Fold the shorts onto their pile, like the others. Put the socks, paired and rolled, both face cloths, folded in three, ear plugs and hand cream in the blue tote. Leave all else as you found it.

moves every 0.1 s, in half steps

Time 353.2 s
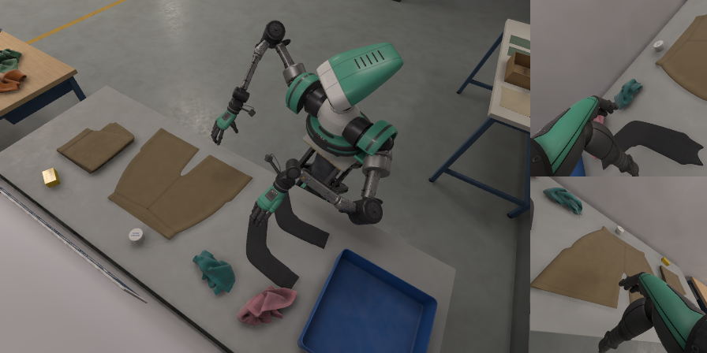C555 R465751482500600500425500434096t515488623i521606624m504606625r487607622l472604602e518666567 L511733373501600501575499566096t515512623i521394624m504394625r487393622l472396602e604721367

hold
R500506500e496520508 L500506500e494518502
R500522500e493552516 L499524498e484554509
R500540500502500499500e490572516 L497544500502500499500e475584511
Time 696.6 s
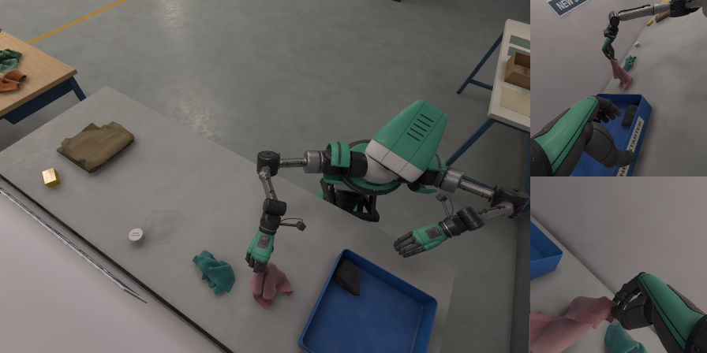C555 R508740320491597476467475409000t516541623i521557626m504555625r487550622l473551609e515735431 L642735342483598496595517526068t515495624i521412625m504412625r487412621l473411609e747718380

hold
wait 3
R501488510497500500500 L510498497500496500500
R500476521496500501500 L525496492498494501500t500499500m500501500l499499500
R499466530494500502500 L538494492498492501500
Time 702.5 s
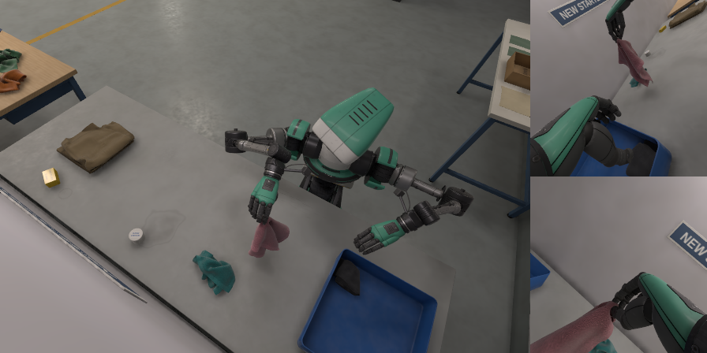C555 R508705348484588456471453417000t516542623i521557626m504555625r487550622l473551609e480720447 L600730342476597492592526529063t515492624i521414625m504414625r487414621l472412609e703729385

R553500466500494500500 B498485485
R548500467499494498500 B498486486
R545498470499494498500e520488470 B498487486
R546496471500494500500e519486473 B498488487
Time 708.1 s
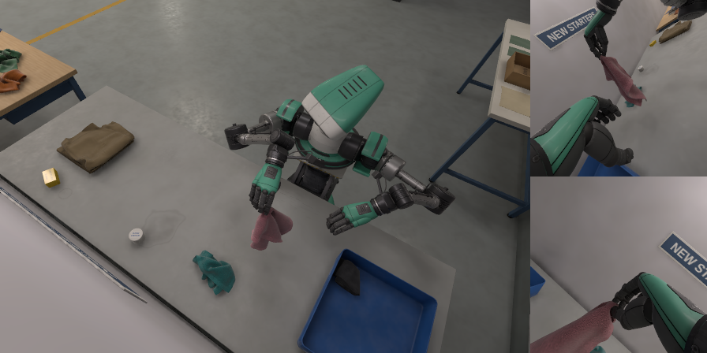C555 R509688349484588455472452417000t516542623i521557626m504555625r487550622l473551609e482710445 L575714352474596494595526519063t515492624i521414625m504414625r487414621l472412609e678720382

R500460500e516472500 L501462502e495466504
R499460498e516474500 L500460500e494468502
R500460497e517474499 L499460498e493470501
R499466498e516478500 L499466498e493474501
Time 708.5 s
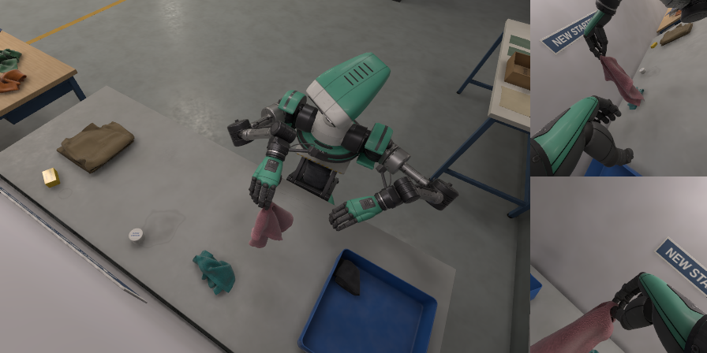C555 R509680349484588455472452417000t516542623i521557626m504555625r487550622l473551609e486703445 L575706352475596494595526519063t515492624i521414625m504414625r487414621l472412609e676713383

R499466498e519478497 L499464498e490476501
R497468497e519480497 L499466498e490476501
R499478496502500499500e517488496 L499478498502500499500e490484501
R499494496e515506493 L497494497e487502498
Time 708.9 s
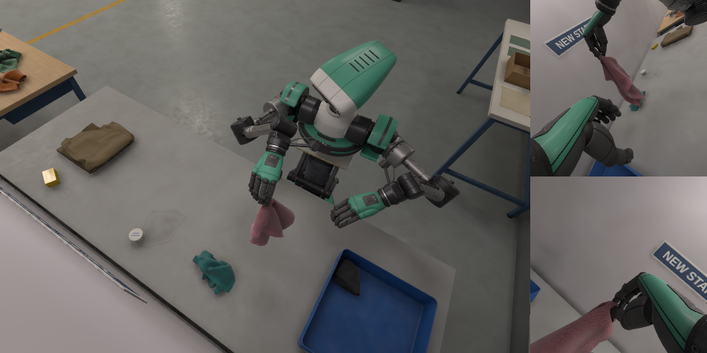C555 R509674348484588456472453416000t516542623i521557626m504555625r487550622l473551609e490699444 L575700352475597495595526519063t515492624i521414625m504414625r487414621l472412609e674708383

R497502497e509512492 Le492510496
hold
R500498500
hold
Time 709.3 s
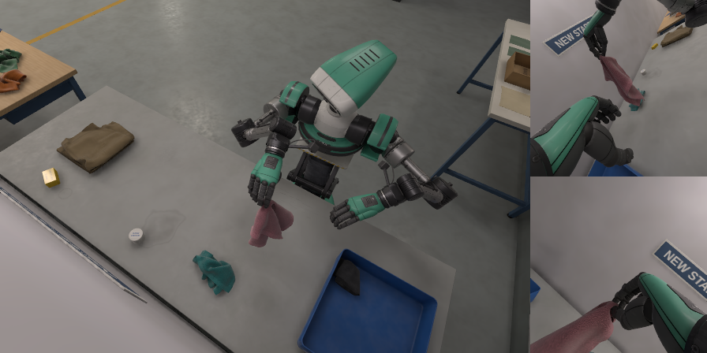C555 R509675347484588456471453416000t516542623i521557626m504555625r487550622l473551609e491701443 L575701351475597495595525519063t515492624i521414625m504414625r487414621l472412609e673709382

L503496503
hold
hold
hold
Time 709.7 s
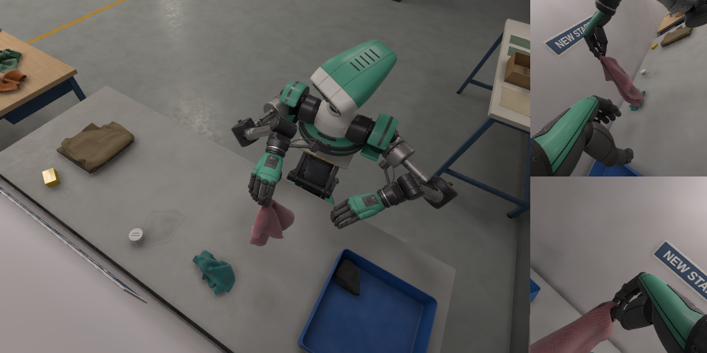C555 R509675348484588456471453416000t516542623i521557626m504555625r487550622l473551609e491701443 L575700352475597495595526519063t515492624i521414625m504414625r487414621l472412609e673709382

hold
hold
hold
hold
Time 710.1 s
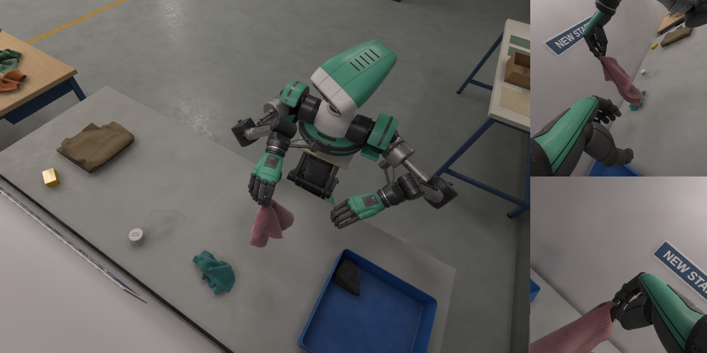C555 R509675348484588456471453416000t516542623i521557626m504555625r487550622l473551609e491701443 L575700352475597495595526519063t515492624i521414625m504414625r487414621l472412609e673709382

hold
hold
hold
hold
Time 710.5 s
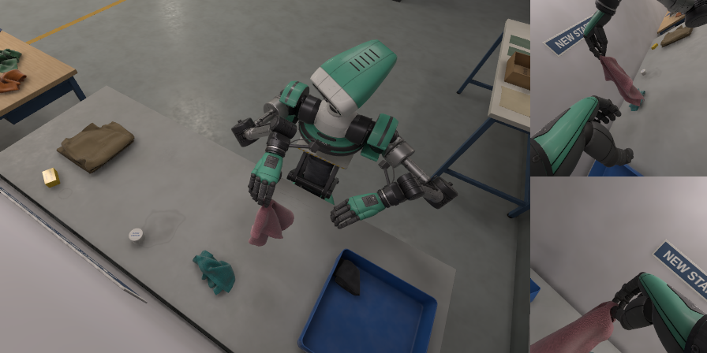C555 R509675348484588456471453416000t516542623i521557626m504555625r487550622l473551609e491701443 L575700352475597495595526519063t515492624i521414625m504414625r487414621l472412609e673709382

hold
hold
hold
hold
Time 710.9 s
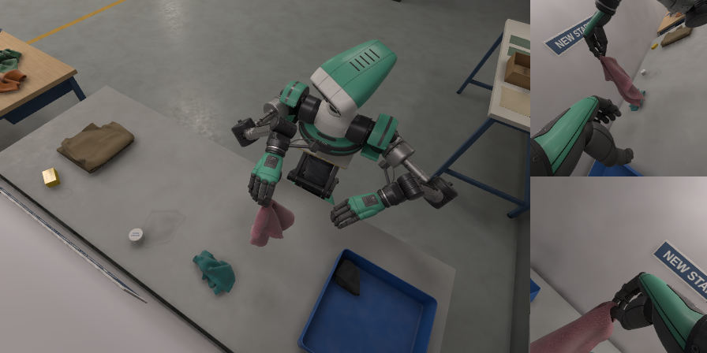C555 R509675348484588456471453416000t516542623i521557626m504555625r487550622l473551609e491701443 L575700352475597495595526519063t515492624i521414625m504414625r487414621l472412609e673709382

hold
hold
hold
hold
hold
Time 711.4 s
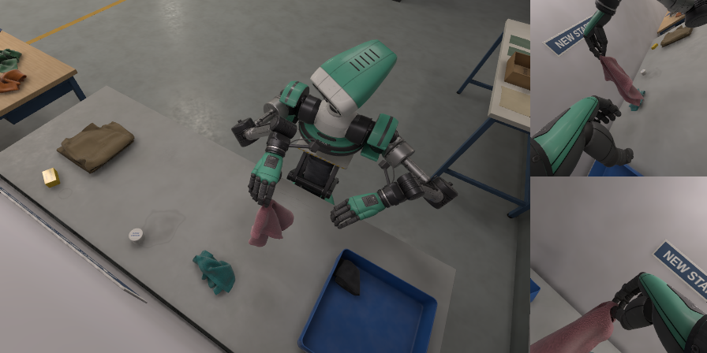C555 R509675348484588456471453416000t516542623i521557626m504555625r487550622l473551609e491701443 L575700352475597495595526519063t515492624i521414625m504414625r487414621l472412609e673709382

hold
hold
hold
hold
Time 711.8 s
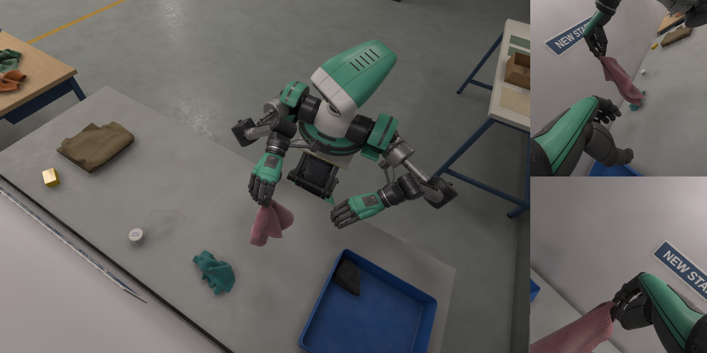C555 R509675348484588456471453416000t516542623i521557626m504555625r487550622l473551609e491701443 L575700352475597495595526519063t515492624i521414625m504414625r487414621l472412609e673709382

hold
L500506500504496505500i500501500m500501500r500501500
L498512501508492509500t500499500m500501500
L497516503510490515500
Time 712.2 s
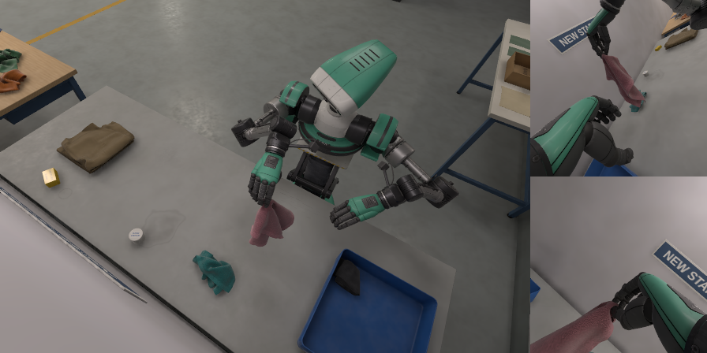C555 R509675348484588456471453416000t516542623i521557626m504555625r487550622l473551609e491701443 L574702352471596497593529524062t515491624i521415625m504415625r487414621l472412609e675710384

L497518503511488517500r500501500l500501500
L494522502513486515500i500501500m500501500
L494522502514486517500t500499500r500501500l500501500
L493524504514486520500
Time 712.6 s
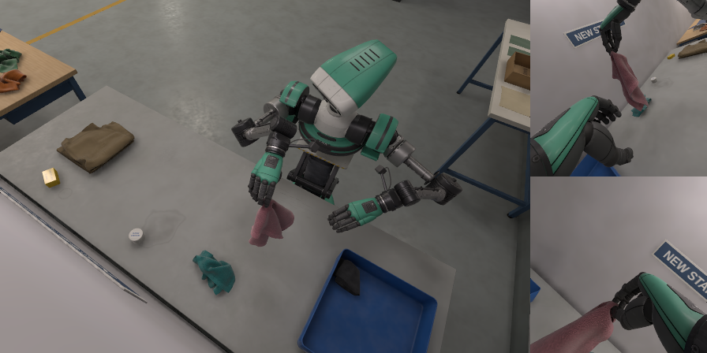C555 R509675348484588456471453416000t516542623i521557626m504555625r487550622l473551609e491701443 L573707352459591503585537536060t515491624i521415625m504416625r487415621l472413609e681712388

L491526505514484520500r500501500
L490528503515482521500i500501500m500501500
L487528503517482523500t500499500l500501500
L487530506517482523500t500495500i500503500m500501500
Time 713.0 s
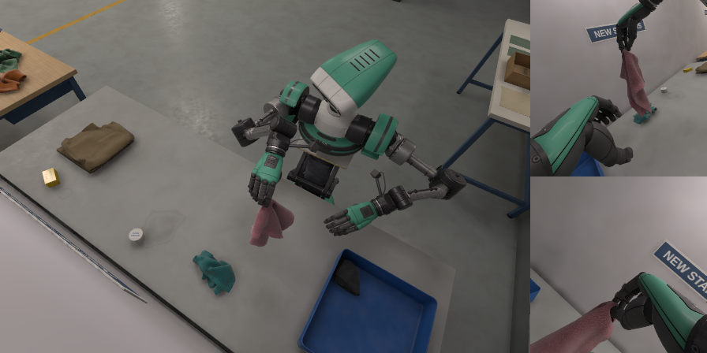C555 R509675348484588456471453416000t516542623i521557626m504555625r487550622l473551609e491701443 L570712353444583507573545552059t515490624i521416625m504416625r487416621l472414609e687711394

L487532506517482523500t500499500i500501500r500501500
L485532504519482523500
L484532506521480524500t500501500m500501500l500501500
L484534506518480524500
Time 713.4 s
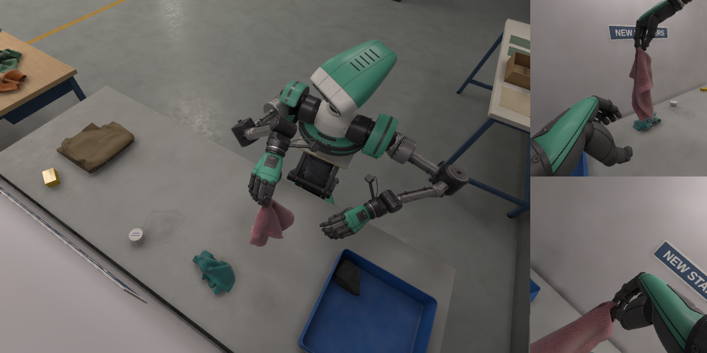C555 R509675348484588456471453416000t516542623i521557626m504555625r487550622l473551609e491701443 L566719354430571508556548568056t515489624i521417625m504417625r488417621l473415609e691710398

L482534507518480524500t500499500i500501500r500501500
L481532508518482524500
L479532510518482524500
L478532511518482524500m500501500e490552498
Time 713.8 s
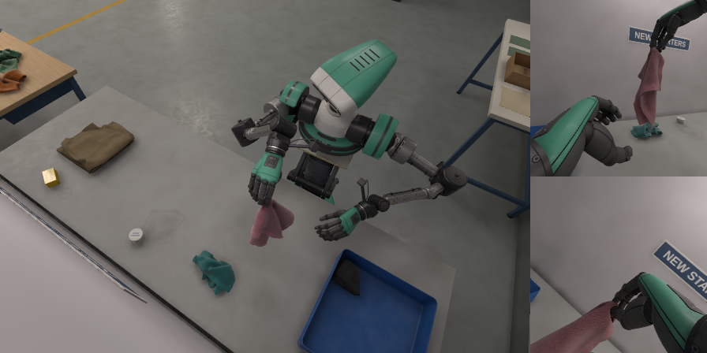C555 R509675348484588456471453416000t516542623i521557626m504555625r487550622l473551609e491701443 L561726356418556506537546581055t515488624i521418625m504418625r488417622l473416609e691713399

L476530509518482524500m500501500r500501500l500501500e484574500
L478530505518480524500i500501500m500501500
L478528505517480523500r500501500
L478528505517482523500m500501500
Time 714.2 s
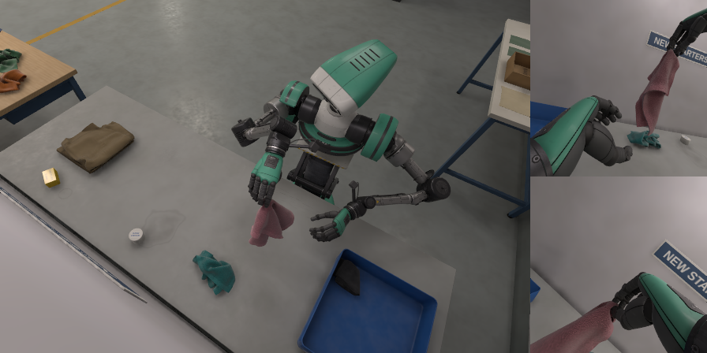C555 R509675348484588456471453416000t516542623i521557626m504555625r487550622l473551609e491701443 L556732357409541500518539590054t515488624i521419625m504419625r488418622l473417609e687731400

L477528507515482521500r500501500l500501500
L477528507515482518500t500495500i500503500m500501500
L477524507515484518500t500498500i500501500m500501500r500501500
L472524508514486520500t500496500i500502500m500502500
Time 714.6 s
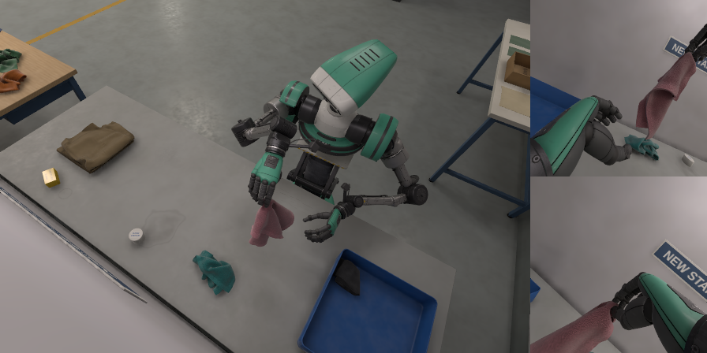C555 R509675348484588456471453416000t516542623i521557626m504555625r487550622l473551609e491701443 L551737358404527492501530595050t515485624i521421625m504420625r488419622l473417609e677752407

L467526507513486518500t500501500r500501500l500501500e440576540
L460526505514484517500r500501500e430570544
L456526503515484518500t500501500r500502500l500502500e420568551
L451524504514484520500m500501500l500501500e414562557
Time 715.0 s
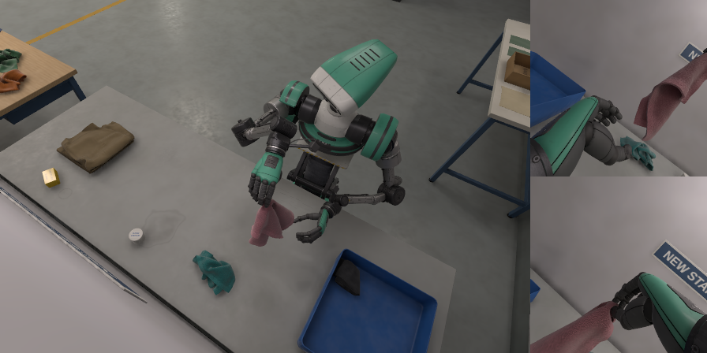C555 R509675348484588456471453416000t516542623i521557626m504555625r487550622l473551609e491701443 L542742359403515484487519597049t515485624i521421625m504421625r488421622l473419609e663768417

L449526504513486518500t500499500i500501500l500501500e410554558
L449524501513486518500t500496500i500502500m500501500r500501500e410542558
L449522501514486517500t500499500m500501500r500501500l500501500e415530554
L453518500512488514500t500497500i500502500m500502500r500501500l500501500e427518538
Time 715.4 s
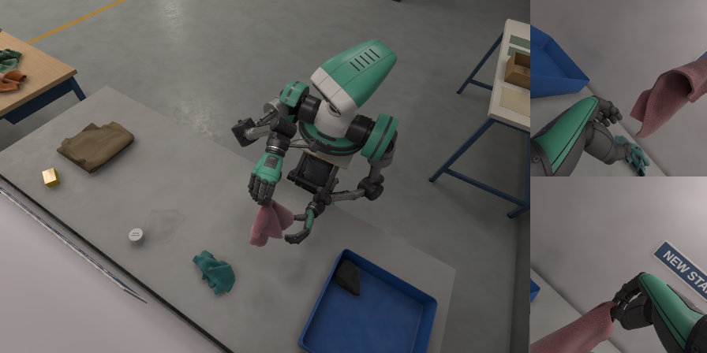C555 R509675348484588456471453416000t516542623i521557626m504555625r487550622l473551609e491701443 L531747359403505475475506597046t515483624i521423625m504422625r488422622l473420609e644777429

L459516501510490512500t500499500i500501500r500502500l500502500e446508519
L467512501508492509500e461502507
L474508501505494506500r500501500e473500502
L487506500503496503500e486500502
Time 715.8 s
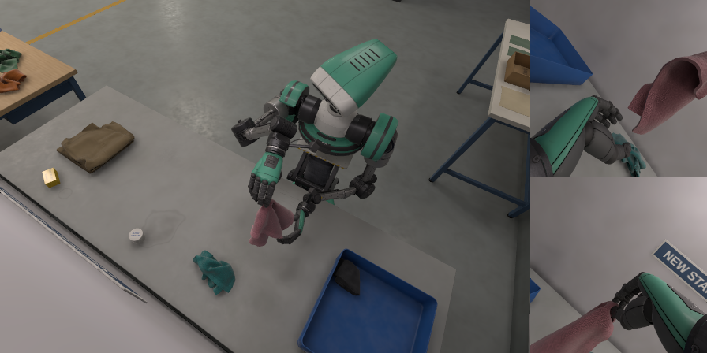C555 R509675348484588456471453416000t516542623i521557626m504555625r487550622l473551609e491701443 L524749359405500470470500595044t515482624i521424625m504424625r488423622l473421609e634778431

Le496500501
hold
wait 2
L495498497i500501500m500501500r500501500l500501500
L486498493
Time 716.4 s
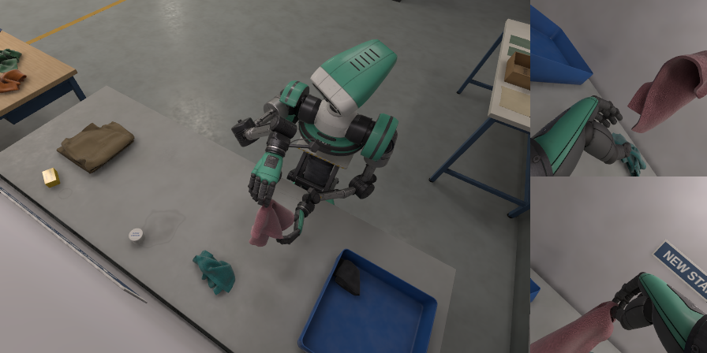C555 R509675348484588456471453416000t516542623i521557626m504555625r487550622l473551609e491701443 L523750358405500469469500595043t515482624i521424625m504424625r488424622l473422609e633778431

L481496493t500495500i500503500m500501500r500501500l500501500
L479496491t500498500i500502500m500502500r500502500l500502500
L480496488t500496500i500502500
L480494488t499500500m500501500
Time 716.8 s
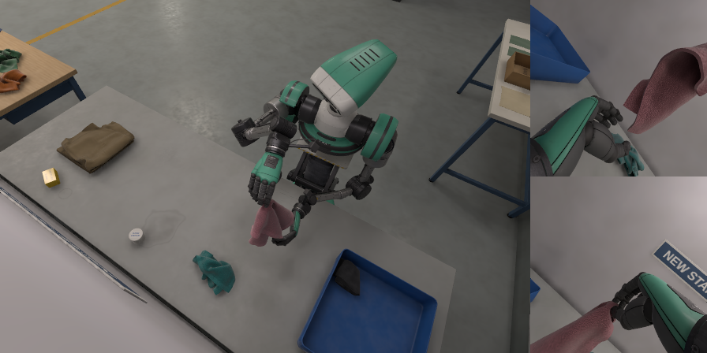C555 R509675348484588456471453416000t516542623i521557626m504555625r487550622l473551609e491701443 L519749356405500470470500595038t515479624i521427625m504426625r488426622l473424609e629778430

L484494490t499500500m500501500
L488494492t500499500i500502500m500502500r500502500l500502500
L492492491t501495500m500501500e494496487
L495488491t500498500i500502500m500502500r500502500l500502500e497496484
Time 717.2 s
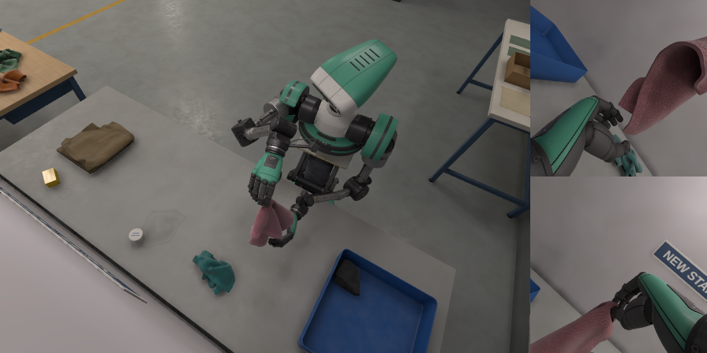C555 R509675348484588456471453416000t516542623i521557626m504555625r487550622l473551609e491701443 L516748354405500470470500595035t515478624i521429625m504428625r488427622l473425609e626777427

L498488491t500497500i500502500r500503500l500503500e500496482
L499486493t500493498i500505499m500503499r500504500l500504500e502494477
L499482493t500498500i500503500m500504500e502494480
L500484494t500496500i500502500m500501500r500505500l500505500e498496486
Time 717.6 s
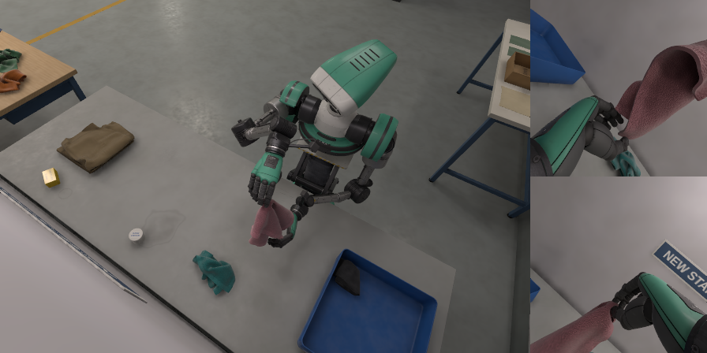C555 R509675348484588456471453416000t516542623i521557626m504555625r487550622l473551609e491701443 L516745352405500469469500595025t515472624i521433625m504431625r488431622l473429609e626775423

L500486497t501492498i500504499m500502499e501496486
L499492498t502484496i500508498m500504499r500504500l500505500e504494483
Lt501486496i500508498m500505499r500503500e504496489
L502498499
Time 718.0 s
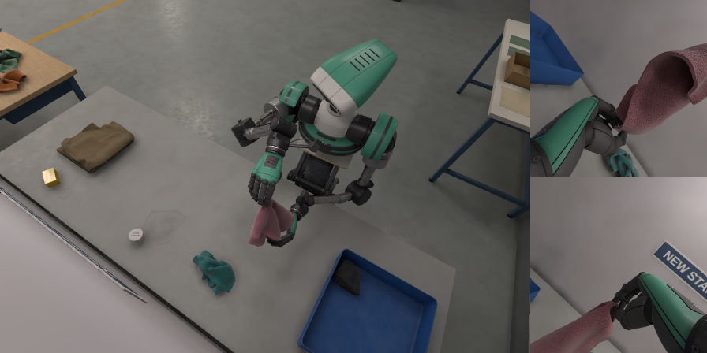C555 R509675348484588456472453416000t516542623i521557626m504555625r487550622l473551609e491701443 L515743352405500469469500595007t516459621i521440623m504435624r488436622l473435609e626775420

Lt500498500i500502500m500502500r500503500l500503500
Lm500502500r500503500
Lt500496499i500504500m500502500l500503500
Li500505499m500503500r500502500
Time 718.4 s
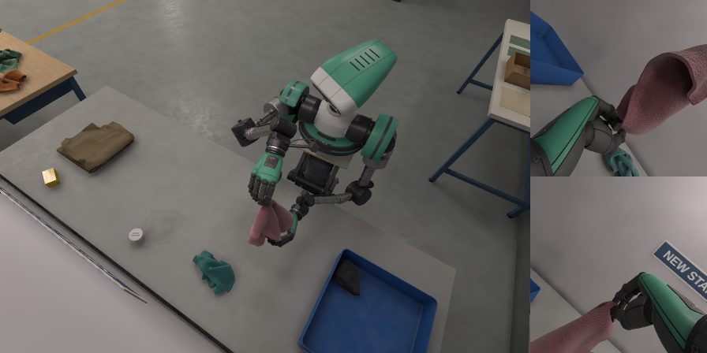C555 R509675348484588456471453416000t516542623i521557626m504555625r487550622l473551609e491701443 L516743352405500470470500595004t516458621i521440624m504438624r488439622l473438609e626775420

Lt500494498r500502500l500502500
Li499505499m500503500r500502500l500502500
Lt500494498r500502500
Lt500493498i500506499r500502500l500502500
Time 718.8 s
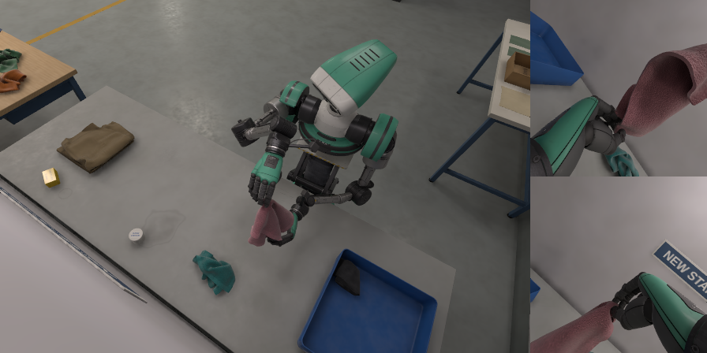C555 R509675348484588456471453416000t516542623i521557626m504555625r487550622l473551609e491701443 L516743352405500469469500595002t516458621i520441625m504441624r488442622l473440609e626775420

Li500507498m500502500r500502500
Lt501492498l500502500
Lt501492497i499508497m500502499r500502500
Lm500502499l500502500
Lt501491497i500509497m500502499
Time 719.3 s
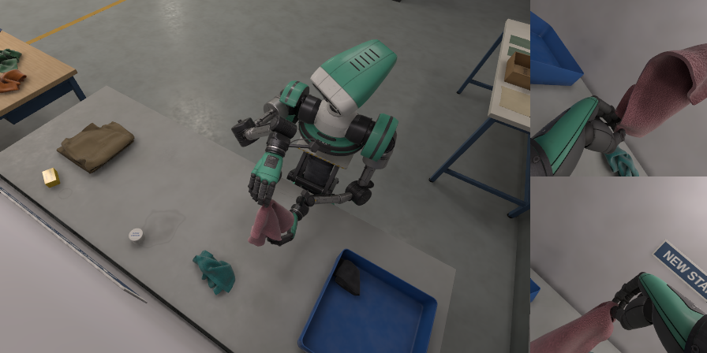C555 R509675348484588456471453416000t516542623i521557626m504555625r487550622l473551609e491701443 L516743352405500470470500595000t516457622i521441625m504443624r488445622l473443609e626775420

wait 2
Lm500502500r500501500
Li499510497
Ll500501500
Lm500502499r500501500
Lt501490496i499510497
Lm500502499
hold
Ll500501500
Lt501490496
hold
Lr500501500
hold
Li499510496
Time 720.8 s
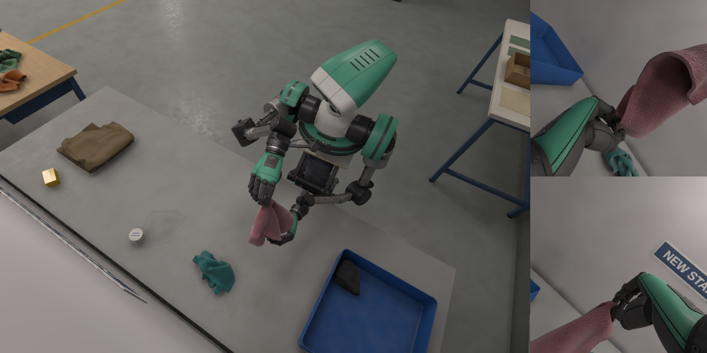C555 R509675348484588456471453416000t516542623i521557626m504555625r487550622l473551609e491701443 L516743352405500470470500595000t516457622i520441625m504444624r488447622l473445609e626775420

hold
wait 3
R497500503 L504496499497502497500e510496484
R492500506 L507492496495502491500e521490469
R488500507 L510486494493502485500e524486464
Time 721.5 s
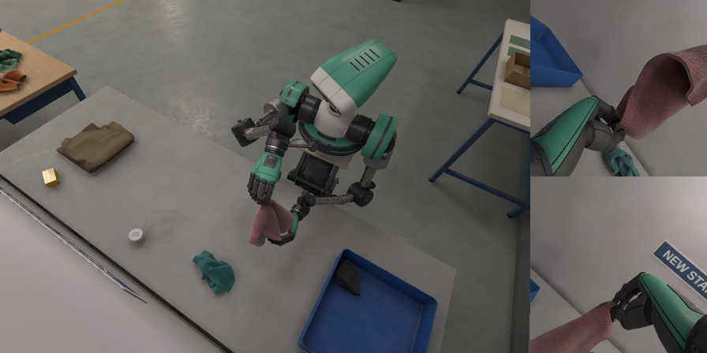C555 R508675348484588456471453416000t516542623i521557626m504555625r487550622l473551609e490701444 L516742351405503470470503595000t516457622i520441625m504444624r488447622l473445609e628774417

R488498507 L513484494490504482500e523486465
R486500509 L515482493489504481500e526484462
R485500510 L516478491489504481500
R485500510 L516476491489506478500
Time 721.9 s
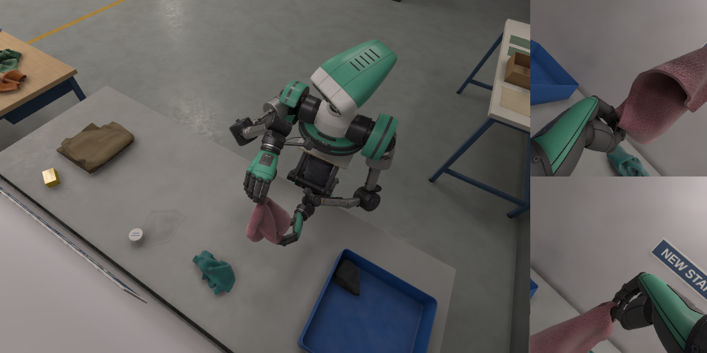C555 R505675350484588456471453416000t516542623i521557626m504555625r487550622l473551609e489702445 L519739350405514472474514596000t516457622i520441625m504444624r488447622l473445609e633770409

R483500511 L516476491487506475500
R483500511 L518470490487506475500
R482502513 L519468492487506475500
R482504513 L519468492485506473500
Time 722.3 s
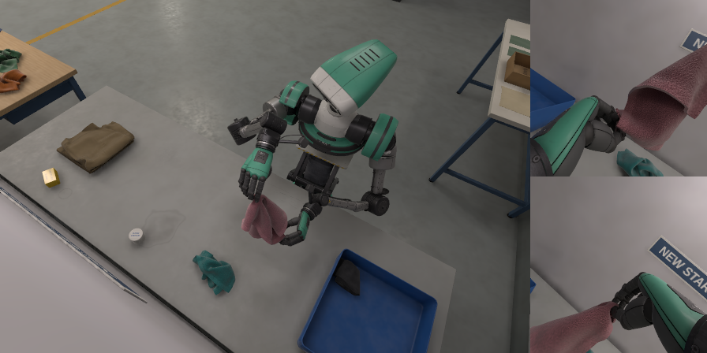C555 R501676352484588456471453416000t516542623i521557626m504555625r487550622l473551609e486703448 L523734348408529474482528594000t516457622i520441625m504444624r488447622l473445609e639764400

R482502513 L518468490485506473500e527456454
R481500511 L516466491485506473500e525454455
R481502511 L516466491485506473500e521456459
R483504511 L516466491487506475500e517456465
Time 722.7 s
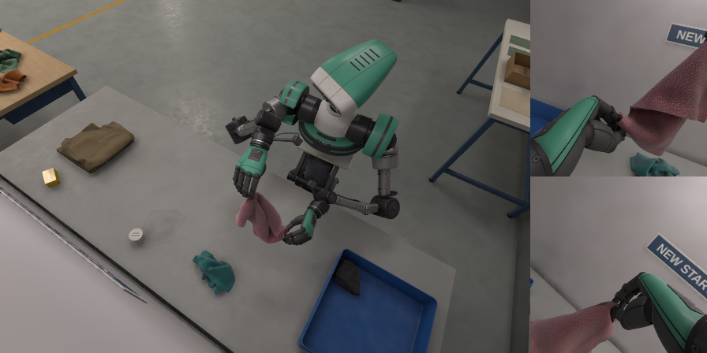C555 R497676355484588456471453416000t516542623i521557626m504555625r487550622l473551609e484705450 L527727346414544474493541591000t516457622i520441625m504444624r488447622l473445609e644754391

R483502511 L515464493487506475500
R485502510 L513462494487506475500
R485504510 L513464497488506476500
R485504510 L512460495486506478500
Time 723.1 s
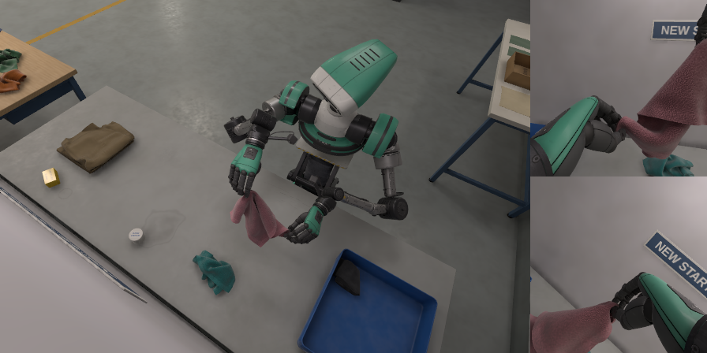C555 R493677357484588456471453416000t516542623i521557626m504555625r487550622l473551609e482706452 L531720344422556473506549587000t516457622i520441625m504444624r488447622l473445609e646745384

R486506512 L512458495486504478500
R486508512 L512452495488504476500
R485510510 L510446497487506475500
R485514510 L510440497487506475500e494442474
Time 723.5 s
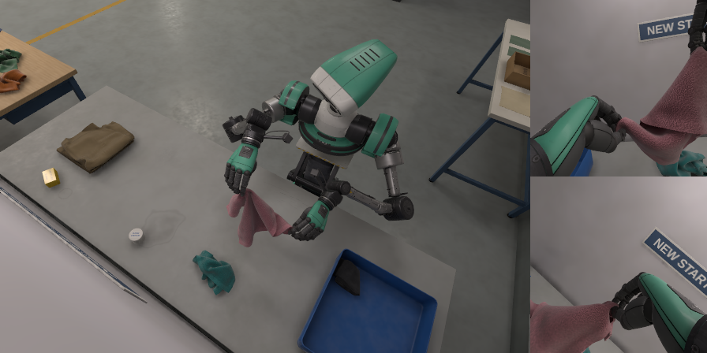C555 R490679359484588456471453416000t516542623i521557626m504555625r487550622l473551609e480708455 L533711343432566470518556581000t517457622i520441625m504444624r488447622l473445609e646736379

R486516512 L510438497487506475500
R486518512 L510436497487506475500
R485518510 L509434498487506475500
R485518510 L509434498487504475500
